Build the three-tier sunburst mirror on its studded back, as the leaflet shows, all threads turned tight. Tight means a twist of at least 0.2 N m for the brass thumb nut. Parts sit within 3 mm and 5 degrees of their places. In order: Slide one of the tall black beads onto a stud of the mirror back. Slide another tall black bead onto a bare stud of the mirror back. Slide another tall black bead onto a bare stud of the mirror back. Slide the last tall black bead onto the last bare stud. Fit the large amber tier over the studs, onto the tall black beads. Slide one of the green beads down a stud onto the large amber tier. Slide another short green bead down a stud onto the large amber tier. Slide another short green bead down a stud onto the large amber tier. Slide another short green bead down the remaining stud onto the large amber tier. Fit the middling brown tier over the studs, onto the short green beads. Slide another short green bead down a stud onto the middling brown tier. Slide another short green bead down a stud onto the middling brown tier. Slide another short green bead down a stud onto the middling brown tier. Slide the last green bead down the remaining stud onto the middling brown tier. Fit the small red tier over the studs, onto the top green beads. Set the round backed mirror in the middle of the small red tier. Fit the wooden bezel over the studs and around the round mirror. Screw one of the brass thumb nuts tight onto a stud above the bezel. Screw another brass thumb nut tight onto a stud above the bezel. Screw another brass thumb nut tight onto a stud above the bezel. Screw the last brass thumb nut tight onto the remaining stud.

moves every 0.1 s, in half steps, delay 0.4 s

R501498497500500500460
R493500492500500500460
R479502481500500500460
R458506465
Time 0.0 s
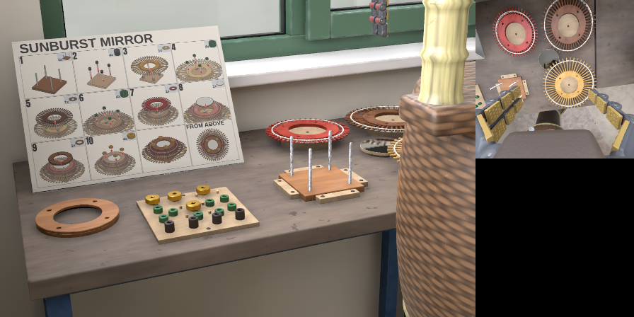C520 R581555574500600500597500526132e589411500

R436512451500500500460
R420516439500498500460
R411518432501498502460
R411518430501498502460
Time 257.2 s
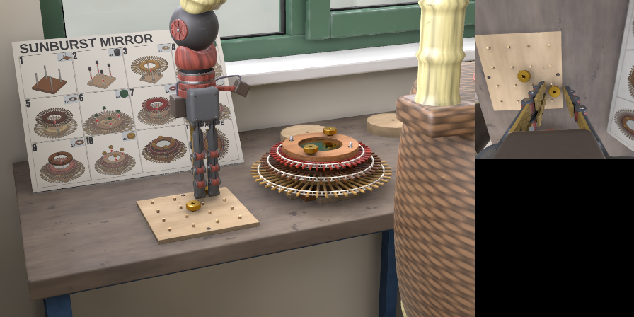C520 R478611529500600500465500594038e522450499

hold
hold
R501496497501500502493
R501488497501500502504
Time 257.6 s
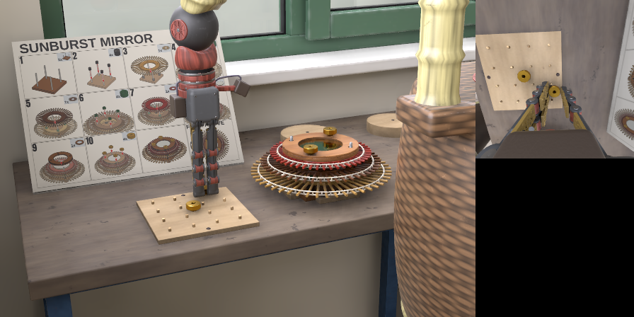C520 R478611529500600500465500594024e522450499

R502478499
R502460499500498500500
R502440499499496498500
R508420499500486500500
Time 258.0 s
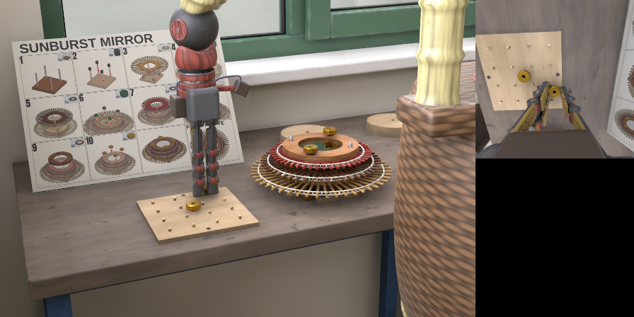C520 R478611529500600500465500594023e522450499

R519404500500472500500
R540406502500458500500
R568422504499446498500
R592450507499438498500
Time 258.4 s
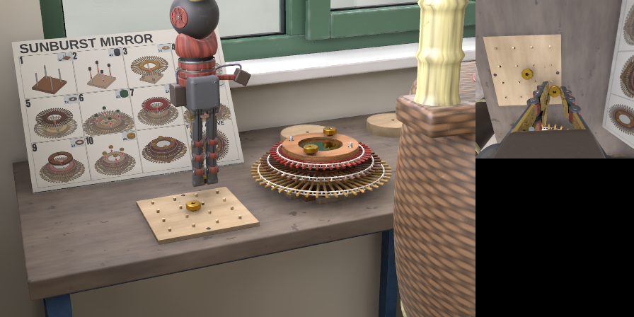C520 R478604529499600500464500593023e524445497

R604474509499436498500
R608490510499436498500
R611498507501436497500
R611498507501436497500
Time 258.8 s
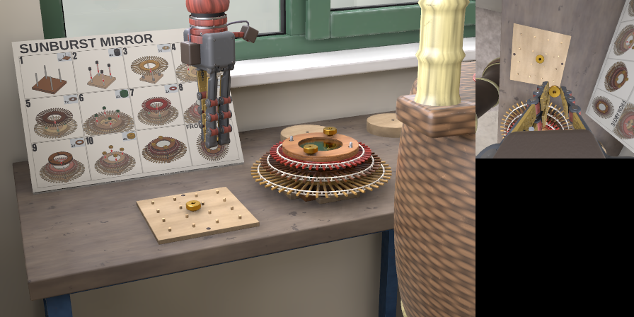C520 R486587529499600500440499580023e535431493

R611496507501436497500
R612496509499438498500
R612498509501440497500
R607502508501448497500
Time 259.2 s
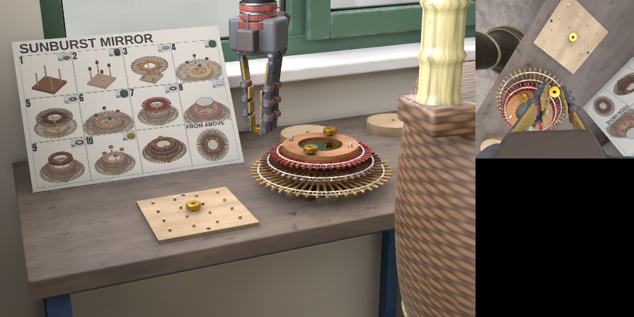C520 R507584532499600500410499545023e547424494

R599506507501462497500
R575514506499478498500
R543524503499490498500
R517524501
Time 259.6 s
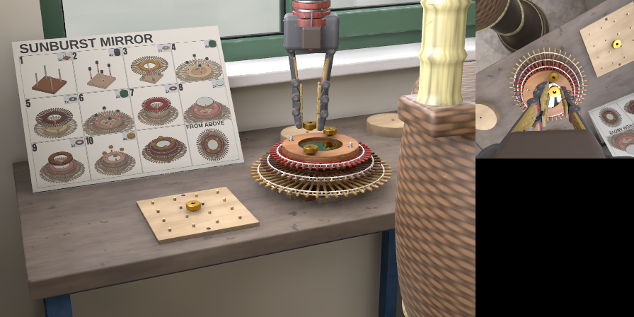C520 R530583534499600500400499502023e559420496

hold
hold
hold
hold
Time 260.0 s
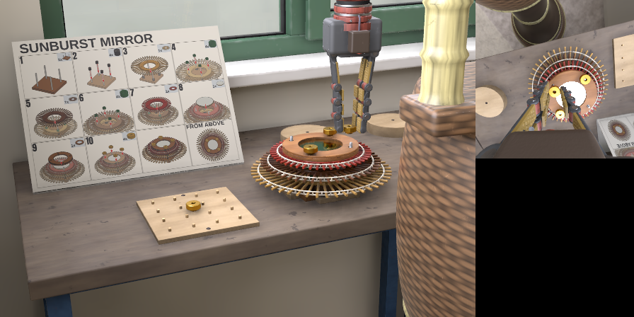C520 R545586535499600499402499483023e565421499

R504498499
hold
R502500499
hold
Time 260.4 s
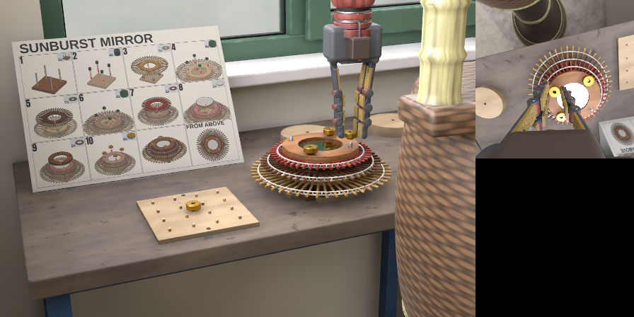C520 R545588535500600500402500482023e565422500

hold
hold
hold
R501500497
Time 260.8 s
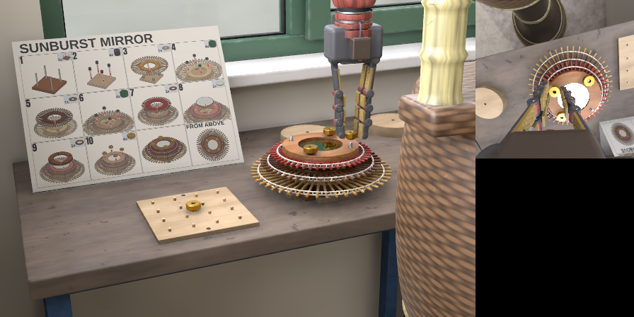C520 R545589535500600499402500483023e565422501

R501502497
R502506499
R502508499
R504510499
R502496499
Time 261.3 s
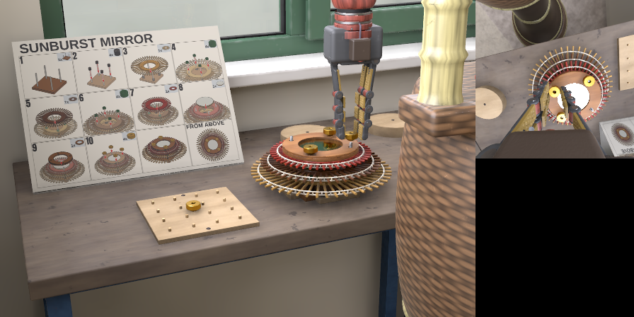C520 R545589535500600499402500483023e565423501

hold
hold
hold
hold
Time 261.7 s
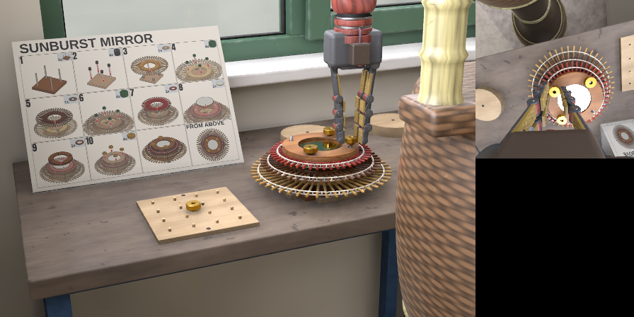C520 R545591535500600499402500483023e564424502

hold
R502492499
R501488497
hold
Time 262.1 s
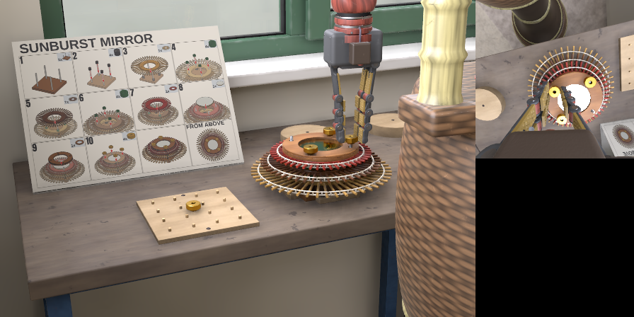C520 R545590535500600499402500483023e564424502

R503494497
hold
hold
hold
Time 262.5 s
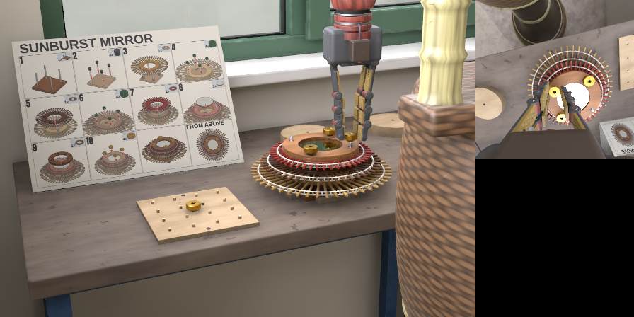C520 R545589535500600500402500483023e564423501

hold
hold
R501494497
hold
R502496499
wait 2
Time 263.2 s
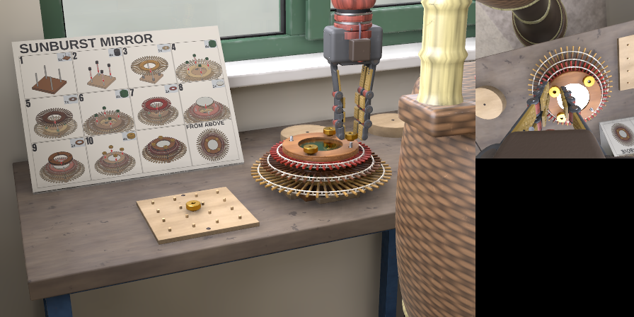C520 R545589535500600499402500483023e565423501

hold
R504498499
R504502499
R502504499
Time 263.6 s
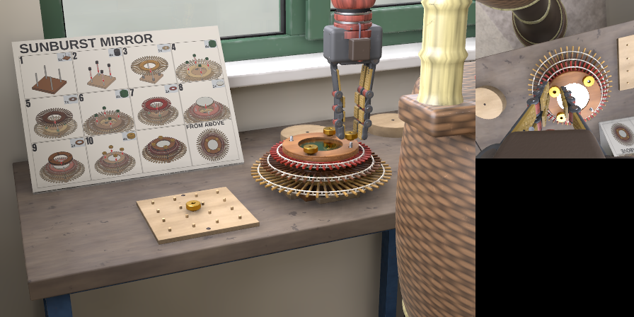C520 R545589535500600499402500483023e565422501

R501506497
R501506497
R503506497
R502506499
hold
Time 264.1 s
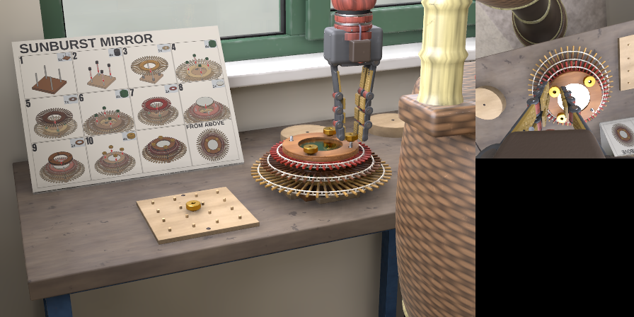C520 R545589535500600499402500483023e564423501

R502496499
hold
hold
hold
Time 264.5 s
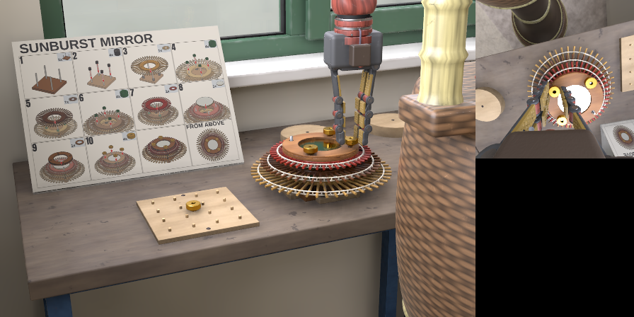C520 R545591535500600499402500483023e564424502

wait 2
R501498502502516499500
R501498502502538499500
R501498502503570501500
R503498501501594502500
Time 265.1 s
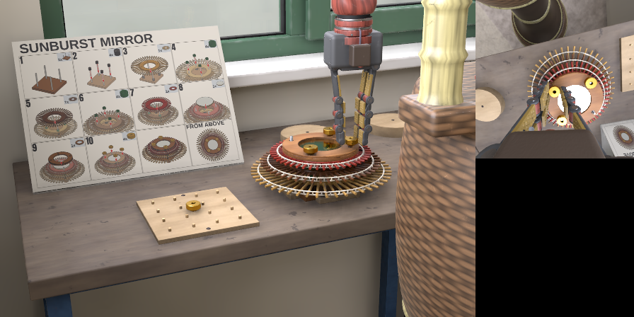C520 R545591535500600499402500483023e564424502

R503498501500608500500
R503498501500612500500
R502498499502612499500
R502498499502612499500
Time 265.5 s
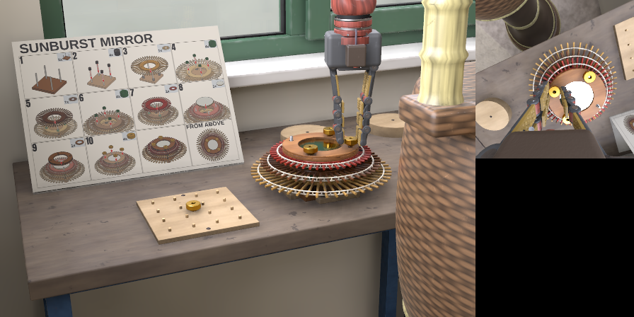C520 R545591535500600500400500509023e564424502

R502498499500612500500
R502498499501610502500
R502498499501610502500
R502498499500610500500
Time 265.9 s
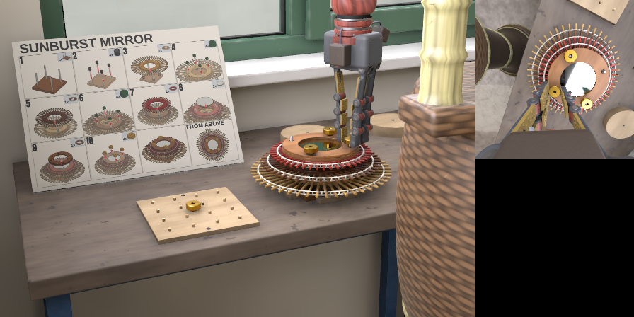C520 R545591535500600500435500576023e564424502

R502498499500610500500
R501498497502610499500
R499498498502612499500
R499498498501612502500
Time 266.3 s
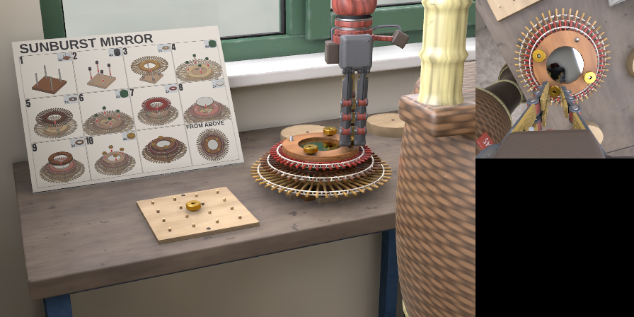C520 R545591535500600500499500600023e564424502

R500498500501610502500
R502498499501610502500
R502498499500610500500
R502498499500610500500
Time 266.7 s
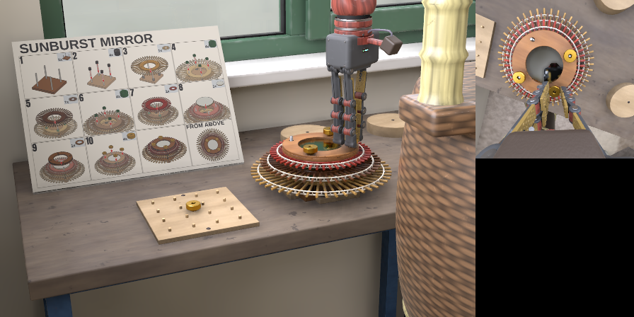C520 R545591535501600500577500564023e564424502

R500498500503610501500
R500498500503612501500
R500498500500612500500
R501498502501610502500
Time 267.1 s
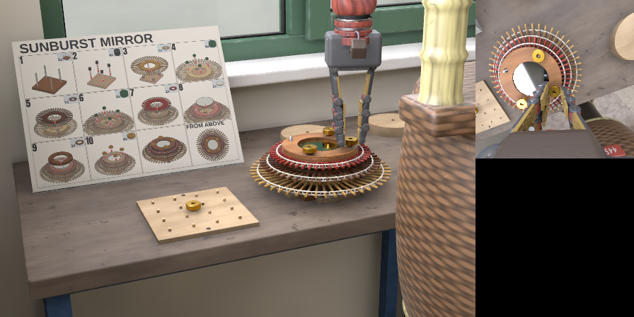C520 R545591535500600499600500490023e564424502

R501498502503610501500
R501498502502610499500
R501498502502610499500
R501498502503612501500
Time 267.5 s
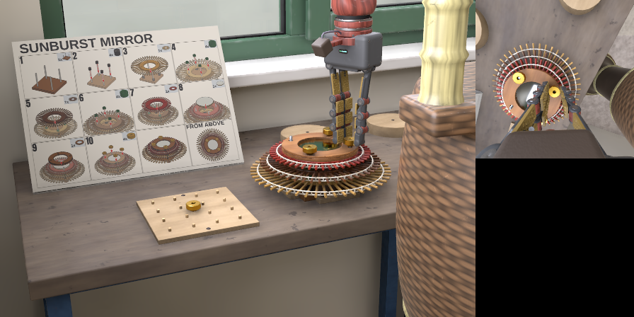C520 R545591535501600499563499422023e564425502

R501498502503612501500
R503498501503604501500
R503498501502566499500
R503498501502526499500
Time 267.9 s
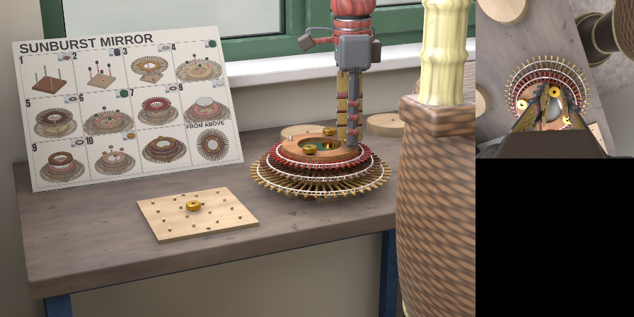C520 R545592535501600499499499400023e564425502

hold
hold
R502496499500500500500
hold
